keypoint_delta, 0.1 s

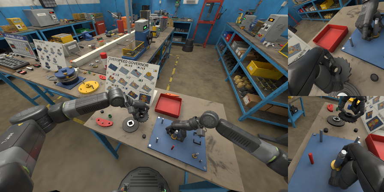R 169 567 222, -21 92 -34, -81 3 59, 16, tips 17 25 107, 17 67 108, 6 45 64, -10 43 57, -22 41 52. L -13 509 330, 12 98 -17, -80 0 -59, 19, tips 17 -23 107, 17 -69 108, 7 -45 63, -10 -42 56, -22 -42 51. Base. Head 0 45. Camera 576, 0 71 71, 100 0 0

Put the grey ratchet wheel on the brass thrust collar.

R500499500503499497496500503t500497500i500503500m500500501r500500501l500500501 L500499500512500510488500492t501486494i503516492m500500500r500500501l500500500 B500500500
